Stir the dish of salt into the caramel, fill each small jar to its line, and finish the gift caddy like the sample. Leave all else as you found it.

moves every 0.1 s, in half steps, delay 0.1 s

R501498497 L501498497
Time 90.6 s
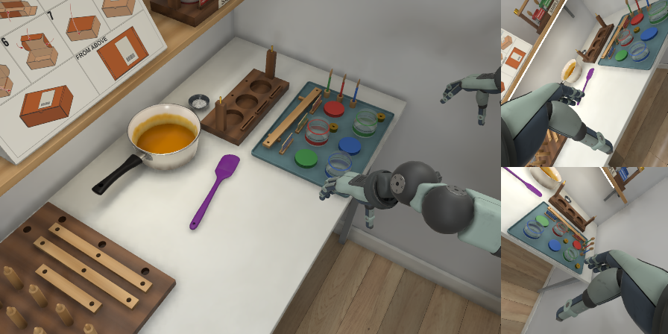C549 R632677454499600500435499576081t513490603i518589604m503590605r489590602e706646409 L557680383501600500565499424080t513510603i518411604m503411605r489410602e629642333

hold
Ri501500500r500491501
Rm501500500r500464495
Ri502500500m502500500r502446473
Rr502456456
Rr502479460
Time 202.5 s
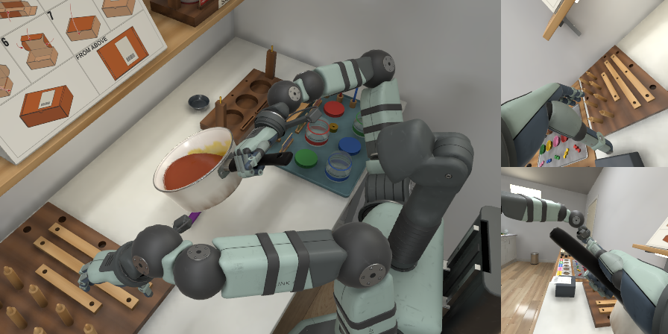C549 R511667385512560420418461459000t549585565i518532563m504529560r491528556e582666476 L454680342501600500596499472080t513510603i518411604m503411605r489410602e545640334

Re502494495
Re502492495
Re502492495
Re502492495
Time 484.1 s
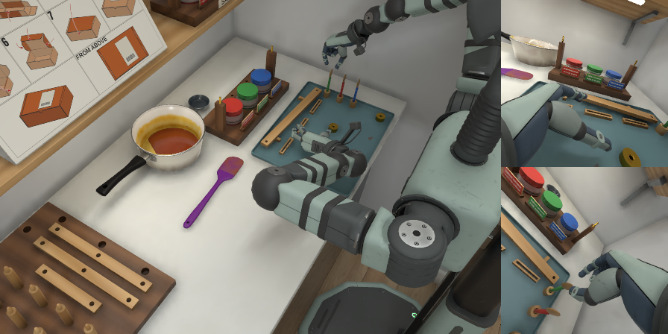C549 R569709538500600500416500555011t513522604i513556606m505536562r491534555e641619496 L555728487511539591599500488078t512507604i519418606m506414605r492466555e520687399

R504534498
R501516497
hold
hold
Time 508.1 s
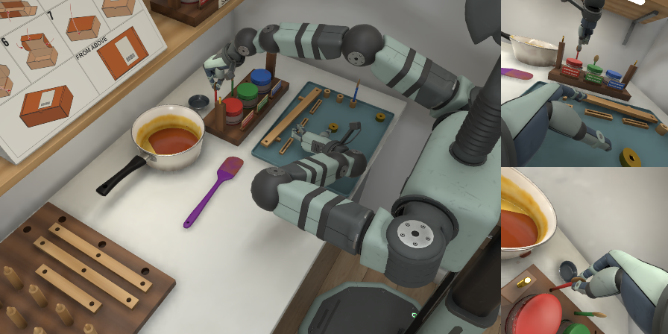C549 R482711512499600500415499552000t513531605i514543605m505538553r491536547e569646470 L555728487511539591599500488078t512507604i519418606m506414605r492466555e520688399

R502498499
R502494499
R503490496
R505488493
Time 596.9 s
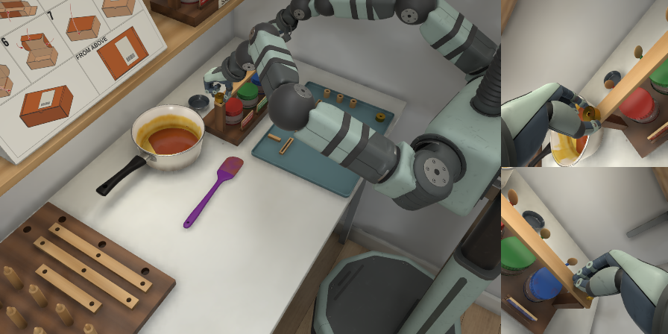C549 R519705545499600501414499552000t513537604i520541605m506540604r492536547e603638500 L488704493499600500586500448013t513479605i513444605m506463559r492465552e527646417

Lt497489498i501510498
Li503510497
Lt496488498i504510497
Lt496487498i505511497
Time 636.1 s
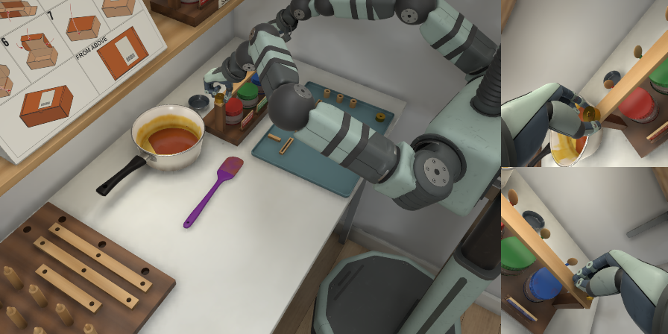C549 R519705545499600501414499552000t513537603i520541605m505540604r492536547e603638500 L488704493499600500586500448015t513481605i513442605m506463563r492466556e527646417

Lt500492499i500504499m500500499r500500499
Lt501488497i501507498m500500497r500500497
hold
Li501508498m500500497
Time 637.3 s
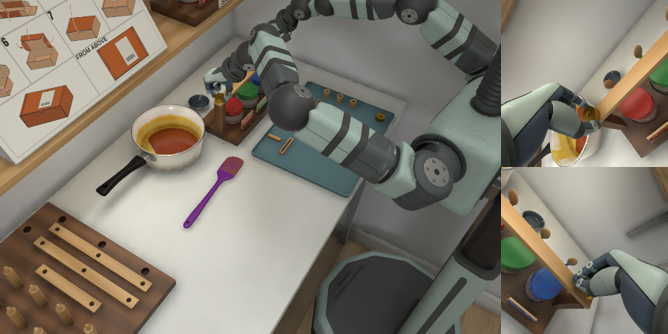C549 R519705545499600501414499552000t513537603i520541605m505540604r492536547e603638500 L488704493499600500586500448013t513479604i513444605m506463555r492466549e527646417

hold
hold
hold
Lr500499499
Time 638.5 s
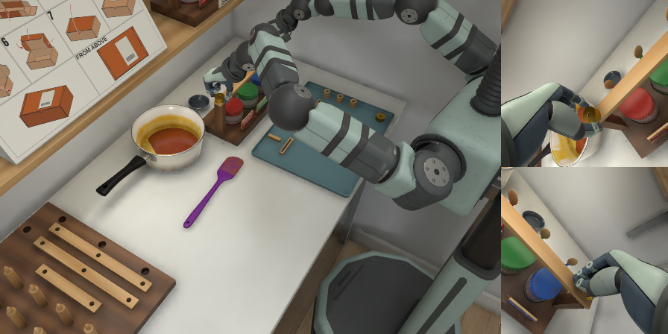C549 R519705545499600501414499552000t513537603i520541605m505540604r492536547e603638500 L488704493499600500586500448019t513483605i513440605m506462555r492465549e527646417

Lm500500502
Lt500496500i500504500r500500501
Lt501491499i501509499
Lt500487498i501513498r500500501
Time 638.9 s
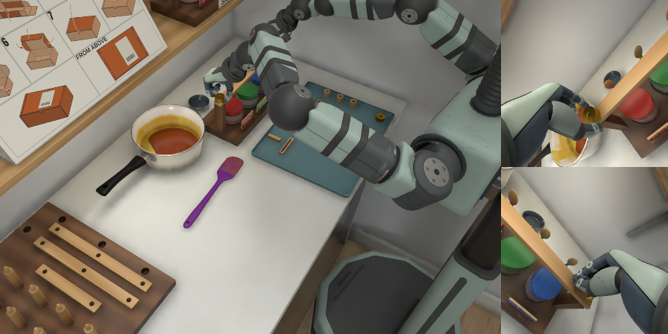C549 R519705545499600501414499552000t513537603i520541605m505540604r492536547e603638500 L488704493499600500586500448018t513482605i513441605m506462557r492465551e527646417

Lt498488498i502512498m500500501
hold
Lt497489498i503510497
Lt496488498i504511497
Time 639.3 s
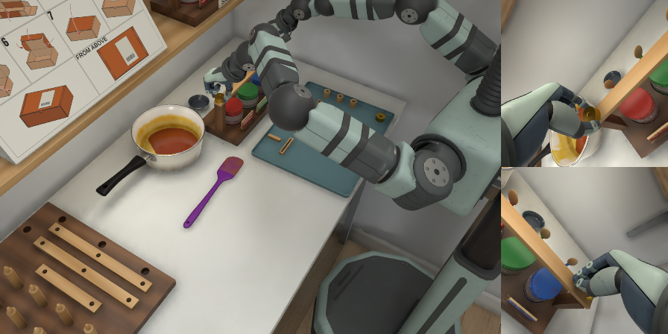C549 R519705545499600501414499552000t513537603i520541605m505540604r492536547e603638500 L488704493499600500586500448013t513479605i513444605m506462558r492465552e527646417

Lt495487498i505511497
Lt494486498i504512497r500500501
Lt494486498i503512497
Lt495485498i502512497
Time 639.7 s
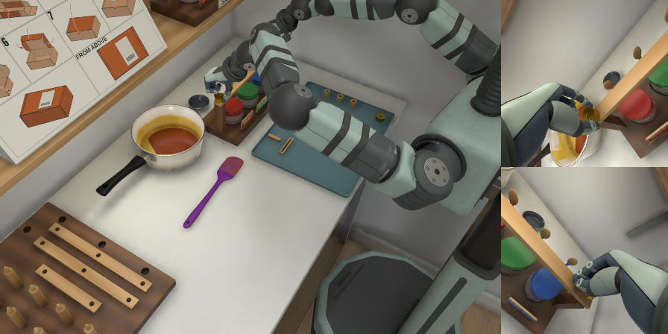C549 R519705545499600501414499552000t513538603i520541605m505540604r492536547e603638500 L489704494500600500586500448012t510479605i519446605m506462558r492465552e527646417

hold
Lt497488498i500509498
Lt494492498i501504499
Lt490498498i504497500
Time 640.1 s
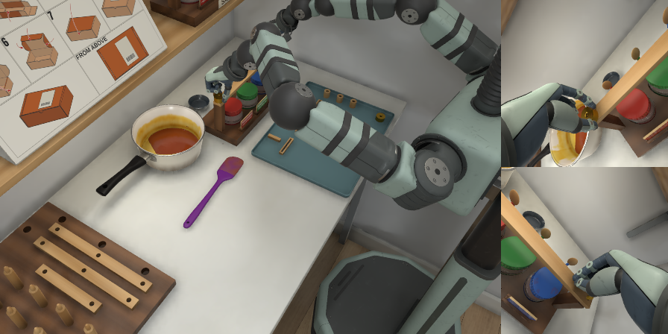C549 R519705545499600501414499552000t513538603i520541605m505540604r492536547e603638500 L489704494500600500585500448006t507476606i524452605m506462558r492465553e527646418

Lt488500498i504494500
L496502497t495503499i501492501
Lt505507500i494491501
Lt513508500i488492500
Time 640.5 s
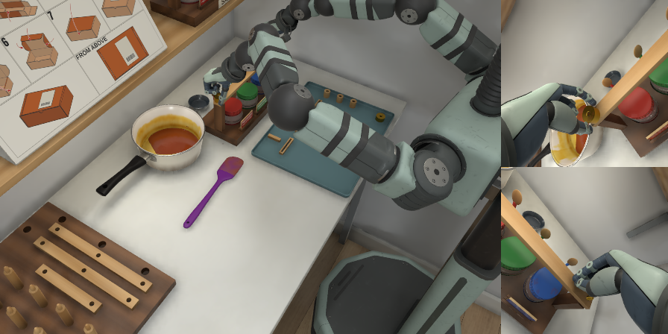C549 R518705545499600501414499552000t512538603i520540605m505540604r492536547e603638500 L488705493500600500586500448010t497477605i528446605m506462558r492465553e527646417

Lt514506500i486495500
Lt499499500i501500500
Lt503500500i498499500m500501503r500501502
Lt503500500i497499500m499501504r500501503
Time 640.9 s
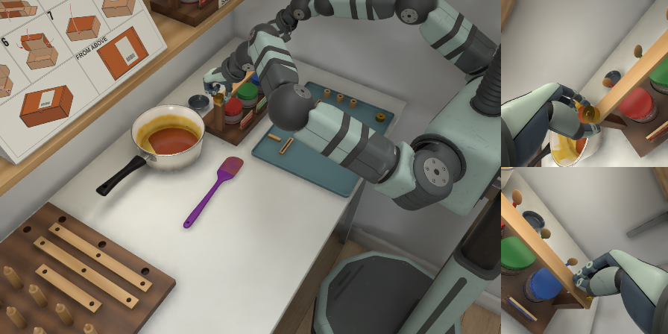C549 R518705545499600501414499552000t513538603i520540605m505540604r492536547e603638500 L488705493499600500586500448018t507482605i518440606m506462558r492465553e527646417

Li495498500
Li497499500
Li498500500
hold
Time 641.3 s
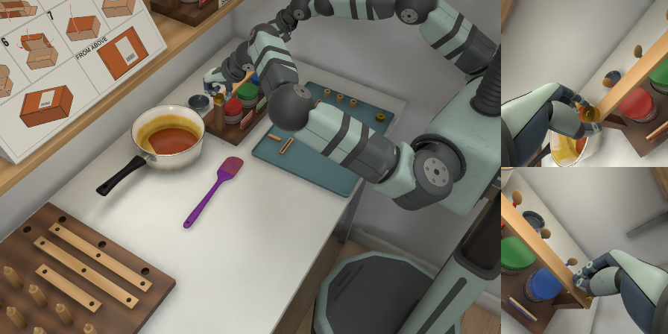C549 R518705545499600501414499552000t513538603i520541605m505540604r492536547e603638500 L488705493499600500586500448019t512483605i514438606m505463562r492466555e527646417

hold
hold
Rt501510496
Rt501501500i499499500m500499500r500500499
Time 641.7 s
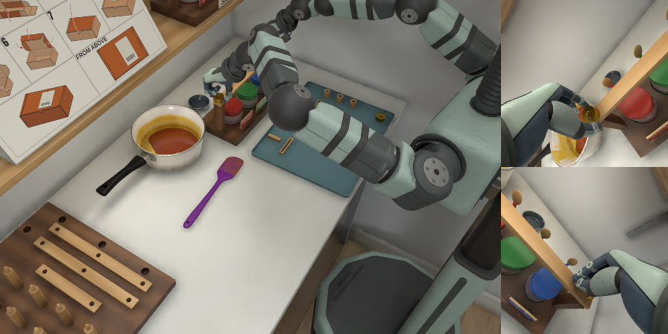C549 R518705545499600501414499552000t513538603i520541605m505540604r492536547e603638500 L488705493499600500586500448019t512483605i513438606m505463562r492466556e527646417

Rt500500499i500499500m499500500r500499501
Rt500503499m500499500r500499503
Rt501509497i499495498m500495498
Rt502513496i498494498m500494497r500500501
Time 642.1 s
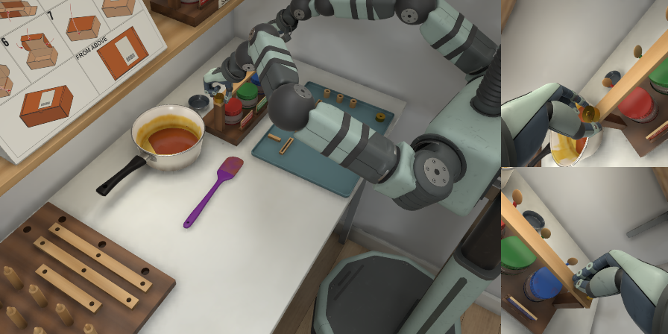C549 R519705545499600501414499552000t512536603i520541605m505541605r492535548e603638500 L488704493499600500586500448019t512483605i513438606m505463562r492466556e527646417

Rr500501499 Lt500503500i500497500
Rt501511496i498495498 Lt500504500i500496500
Rt501508497i498496498m500496498
hold
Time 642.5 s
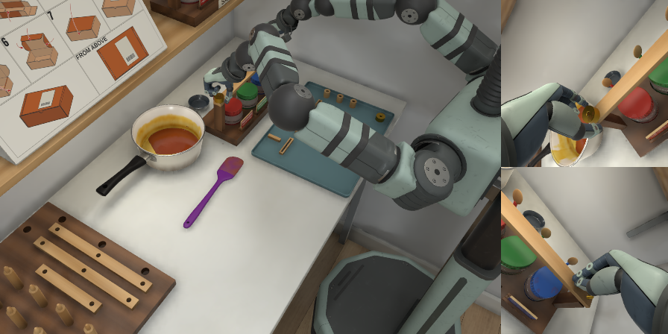C549 R519705545499600501414499552000t512538604i520540605m505540605r492536548e603638500 L488704493499600500586500448022t512484605i513436606m505463562r492466556e527646417

Rr500499500
hold
hold
hold
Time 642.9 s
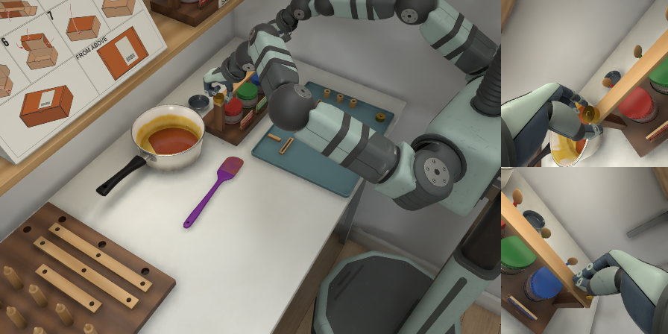C549 R519705545499600501414499552000t512538604i519540605m505540605r492536548e603638500 L488705493499600500586500448025t512486605i513434606m505463562r492466556e527646417

hold
R504492500 L503480501
R504472500 L504464503
R503454501t501508497 L512464510
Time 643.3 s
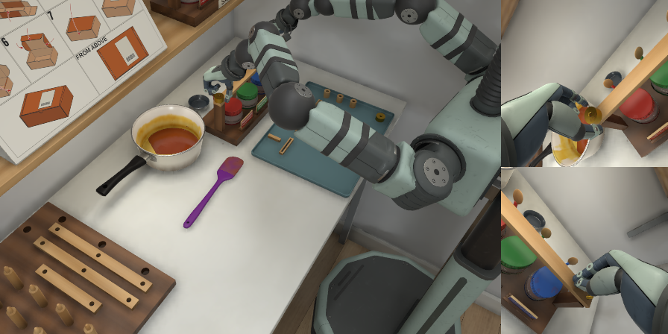C549 R519704545500600500414500552000t512537604i519540605m505540605r492535548e603637500 L488702494499600500586500448025t512486605i513434606m505463562r492466556e527646417

R506452499i499497499m500497498r500500501 L521472518
R506468499 L524484528503502501500
L524494533
R502500499i499496498m499496498 L516500521
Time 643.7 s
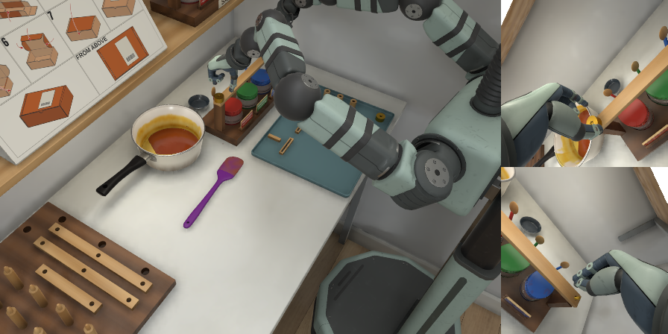C549 R519696545500600500414500552000t512537604i520541605m505541605r492535549e605635500 L491697498499600501585501448025t512486605i513434606m505463562r492466556e530643420

hold
hold
Rt501503499i499499500m500498499r500501498 L504498498
Rt501500499i500501500m501500500r500500501
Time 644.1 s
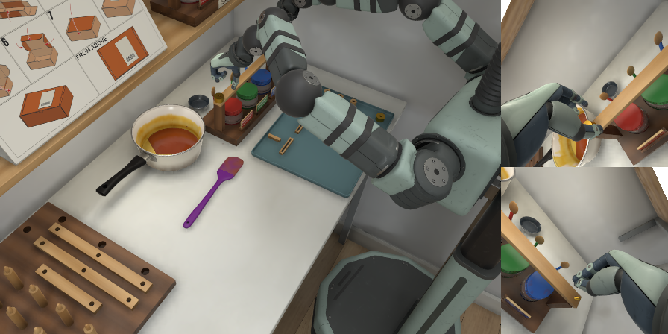C549 R519696545500600500414500552000t512537604i520540605m504541605r492535549e605635500 L492698500499600500585501447025t512486605i513434606m505463562r492466556e530643423

Ri501501500m501500500r500499502
Rm500500499r500499503
Rt500503499 L504498498
Rt500503499m499500500
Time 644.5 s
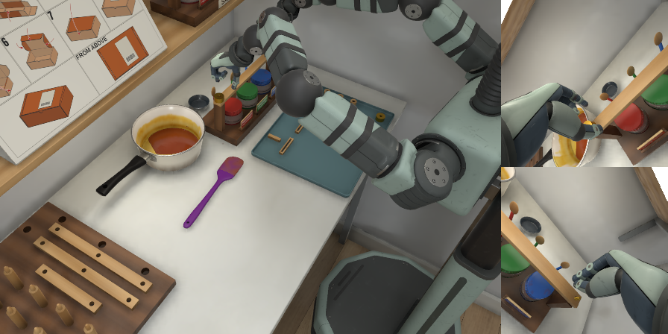C549 R519696545500600500414500552000t512535603i520540605m505541605r492535550e605635500 L492698500499600501585501447025t512486605i513434606m505463562r492466556e531642423

hold
Rt500502499
hold
Rt500501500i502504502m500499499
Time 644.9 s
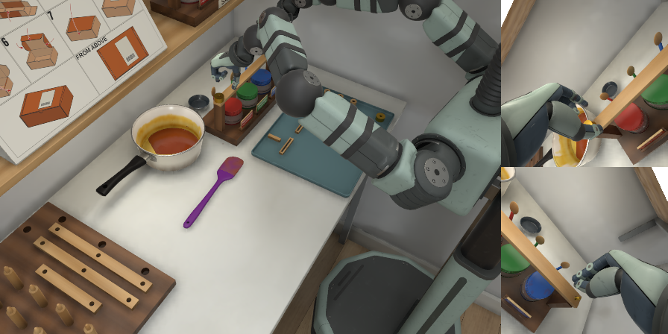C549 R519696545500600500414500552000t512536603i520540605m504542605r492535551e605635500 L493697500499600501585501447025t512486605i513434606m505463562r492466556e531642423

Rt499491502i502514503m500495494
Rt499475503i501531503m499490479r500499501
Rt497459501i495541500m500494466r500499503
Rt500461498i492535497m500500468r500499504
